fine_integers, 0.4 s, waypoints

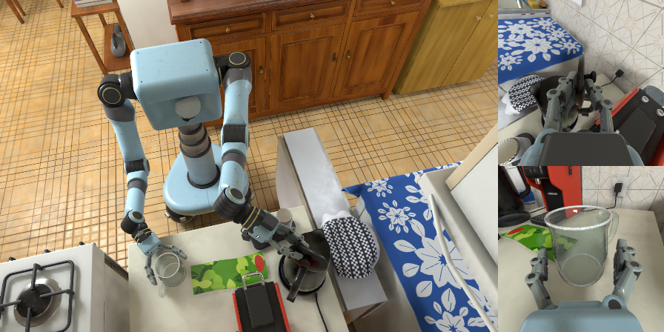R 713 -141 806, 86 49 -13, 50 -87 0, 104. L 830 252 1068, 61 69 -38, 78 -62 13, 14. Camera 1100 77 1948, -54 10 -84, 22 97 -3
71305,-14068,80610,-20694,-5497,-18090,10397,83033,25194,106800,-20574,-11054,-14674,1424

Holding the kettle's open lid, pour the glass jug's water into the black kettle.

65199,-17449,81776,-20635,-5610,-18003,10301,82315,25294,105135,-20503,-11076,-14723,884
